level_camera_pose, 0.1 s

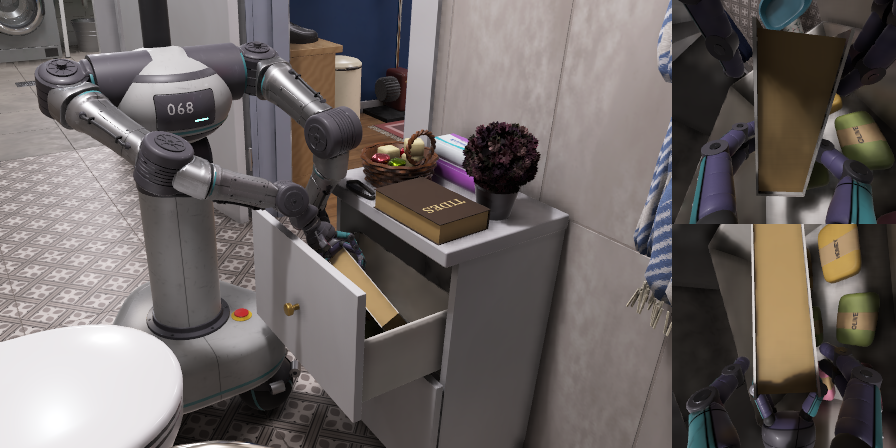R 23 587 1043, 60 80 8, -75 59 -31, 56, tips 0 -34 96, 8 34 96, -8 34 96. L 40 626 1074, 54 38 -75, -78 56 -28, 33, tips 0 23 95, 8 -21 96, -8 -21 96. Camera 750, 1 44 90, 100 -1 0
R506647511560580508425559469056t500500500i500500500m500500500 L510656518554538425422556472033t500500500i500500500m500500500

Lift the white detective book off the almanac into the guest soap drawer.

R504644510 L510656518554538425422556472018t500461475i500534481m500534481
